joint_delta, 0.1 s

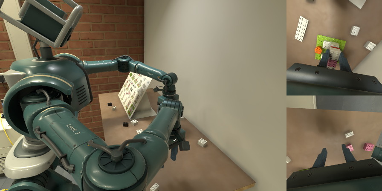R joints 89 65 -95 116 -93 85 -55, 404 -281 851, 0 0 -100, -96 -27 0, 48. L joints 93 6 -102 63 -82 81 -17, 541 4 853, 0 0 -100, 96 28 0, 30. Torso joints 315. Base. Camera 191 -659 1287, 28 88 -39, 95 -30 0

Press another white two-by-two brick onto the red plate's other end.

R500499500499500500500500 L496500498497498497498490 B500500500
